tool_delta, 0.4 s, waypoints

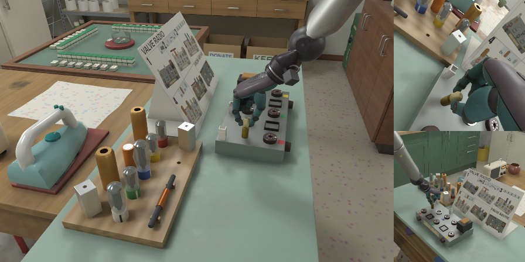R 123 425 675, 0 100 0, -97 -1 25, 3, tips 12 35 124, 19 60 125, 7 45 70, -10 41 63, -21 41 56. Base. Camera 525, -1 56 83, 100 1 0

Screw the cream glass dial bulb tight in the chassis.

R500499500500500500506t504496499i497505499m500500500r500500500l500500499 B500500500
